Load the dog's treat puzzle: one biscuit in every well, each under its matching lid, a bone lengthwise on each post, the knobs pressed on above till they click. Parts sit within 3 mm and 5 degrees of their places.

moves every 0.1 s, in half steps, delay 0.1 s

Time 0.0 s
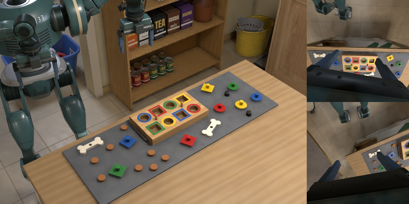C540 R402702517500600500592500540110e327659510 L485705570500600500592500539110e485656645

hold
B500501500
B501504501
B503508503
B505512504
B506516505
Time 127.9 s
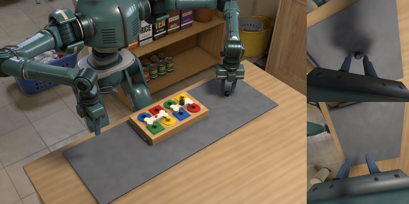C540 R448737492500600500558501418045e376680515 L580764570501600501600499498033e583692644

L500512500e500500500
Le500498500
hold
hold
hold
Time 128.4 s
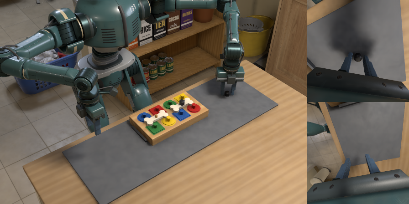C540 R448737492500600500558501419045e376680515 L581766571501600501600499498033e583692643

L500500500500498500485
hold
hold
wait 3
L499486498500500500490
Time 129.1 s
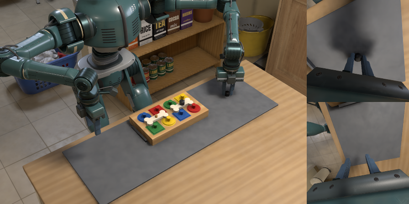C540 R448737492500600500558501418045e376680515 L581766570501600501600499498021e583692643

L496462497500500500490
L482434489498502501490
L463418479
L442420466500500500500e495464466
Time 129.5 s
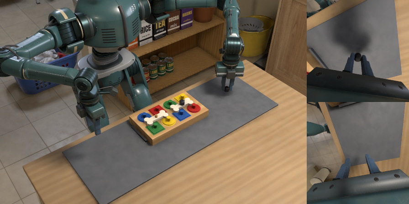C540 R448737492500600500558501418045e376680515 L579759570501600500600499498021e583690644

L423434456e491464448
L412454449e487472432
L404470444e483480425
L403484442e477484419
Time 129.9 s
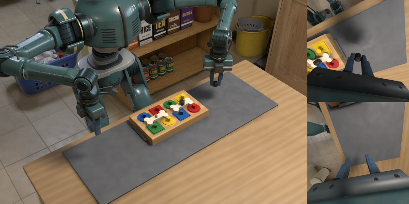C540 R448737492500600500558501418045e376680515 L562744559501600500600499498021e581683634

L400492441
L400496441
L401500443
L403502442500500500500
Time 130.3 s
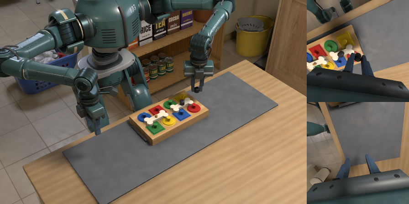C540 R448737492499600500558501418045e376680515 L541743547501600500600499498021e576681617

L400502441e446494416
L400502441e437492416
L400502441
L407504444
